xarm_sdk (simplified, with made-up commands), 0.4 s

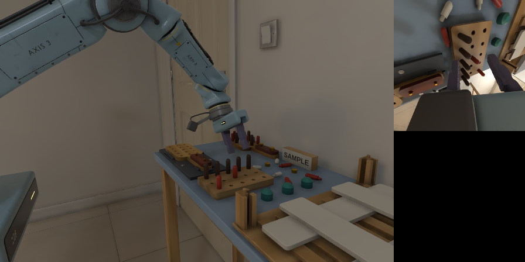R 680 6 72, 8 -42 -90, 17 -89 43, 48. Base. Camera 342 -554 278, 38 90 -23, 92 -40 -4
arm.set_servo_cartesian([679.8, 6.1, 72.2, 154.7, -0.1, 10.8])
arm.set_gripper_position(567)
base.move(0.0, 0.0, 0.0)

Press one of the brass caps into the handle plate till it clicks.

arm.set_servo_cartesian([689.5, 2.1, 82.6, 156.5, -1.0, 10.3])
arm.set_gripper_position(260)
base.move(0.0, -0.1, 0.0)
